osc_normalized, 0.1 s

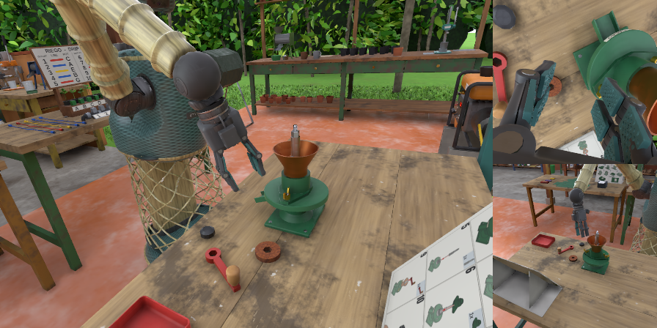R 811 -329 175, 15 28 -95, 42 85 32, 56. Base. Camera 1207 -730 453, -63 66 -41, 74 66 -8

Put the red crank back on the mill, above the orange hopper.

[-0.016, -0.117, -0.116, -0.074, 0.032, 0.044, 0.00, 0.000, 0.000, 0.000]
